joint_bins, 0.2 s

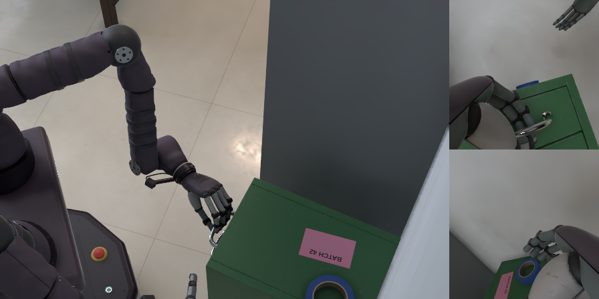R joints 52 0 -6 127 94 52 -66, 453 -408 856, 66 65 -38, 69 -72 -3, 114, tips 15 -24 137, 21 109 141, 4 109 141, -13 110 136, -28 111 118. L joints 0 75 -1 112 -65 -72 5, 527 -112 551, 10 -79 -61, -49 49 -72, 2, tips 15 -36 139, 22 -56 140, 5 -49 140, -13 -48 136, -28 -59 121. Torso joints 332. Camera 286 -965 2281, 17 52 -84, 95 -32 -1

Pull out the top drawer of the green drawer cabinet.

128 128 128 128 128 128 128 255 128 128 128 128 128 128 128 128 128 128 128 128 128 128 128 133 122 123 142 123 123 123 0 128 128 128 128 128 128 128 128 128 128 128 128 128 128 128 128
